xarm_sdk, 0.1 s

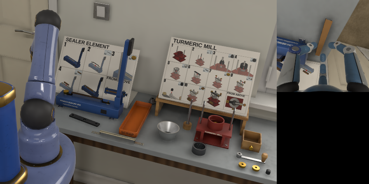R 493 260 57, 11 1 -99, 18 98 3, 36, tips 0 -27 147, 22 13 147, -22 13 147. Base. Camera -833 -613 947, 84 25 -47, 33 -94 9
arm.set_servo_cartesian([493.2, 259.7, 56.7, 178.3, 6.2, 169.6])
arm.set_gripper_position(216)
arm.move_thumb(0.0, -26.6, 146.6)
arm.move_index(22.1, 13.1, 146.8)
arm.move_middle(-22.1, 13.2, 146.6)
base.move(0.0, 0.0, 0.0)

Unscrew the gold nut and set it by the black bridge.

arm.set_servo_cartesian([502.2, 252.0, 72.5, 176.3, 4.4, 146.9])
arm.set_gripper_position(213)
arm.move_thumb(0.0, -26.9, 146.8)
arm.move_index(21.9, 12.5, 146.0)
arm.move_middle(-22.1, 13.1, 146.6)
base.move(-0.1, 0.2, 0.0)
